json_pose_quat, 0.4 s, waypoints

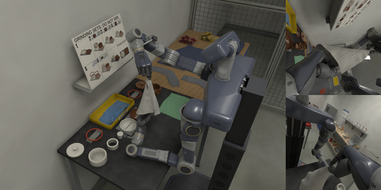R 379 72 462, -26 5 -97, -69 69 22, 0, tips 15 31 124, 18 46 124, 7 44 67, -10 42 60, -21 41 54. L 351 89 238, -51 -57 65, -75 67 0, 0, tips 14 -40 125, 16 -53 126, 6 -45 63, -10 -42 56, -22 -41 51. Base. Camera -92 982 1170, 38 -68 -63, -87 -49 1
{"right": {"position": [0.379, 0.072, 0.462], "rotation": [0.108, 0.384, -0.914, -0.075], "gripper": 0.000, "thumb": [0.015, 0.031, 0.124], "index": [0.018, 0.046, 0.124], "middle": [0.007, 0.044, 0.067], "ring": [-0.010, 0.042, 0.060], "little": [-0.021, 0.041, 0.054]}, "left": {"position": [0.351, 0.089, 0.238], "rotation": [0.828, 0.170, -0.384, 0.371], "gripper": 0.000, "thumb": [0.014, -0.040, 0.125], "index": [0.016, -0.053, 0.126], "middle": [0.006, -0.045, 0.063], "ring": [-0.010, -0.042, 0.056], "little": [-0.022, -0.041, 0.051]}, "base": [0.000, 0.000, 0.000]}

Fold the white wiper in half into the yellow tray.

{"right": {"position": [0.380, 0.071, 0.460], "rotation": [0.107, 0.364, -0.922, -0.077], "thumb": [0.015, 0.035, 0.123], "index": [0.018, 0.042, 0.123]}, "left": {"position": [0.351, 0.095, 0.239], "rotation": [0.821, 0.177, -0.394, 0.373], "gripper": 0.001, "thumb": [0.016, -0.053, 0.120], "index": [0.019, -0.040, 0.121], "middle": [0.006, -0.044, 0.063], "little": [-0.021, -0.041, 0.051]}}
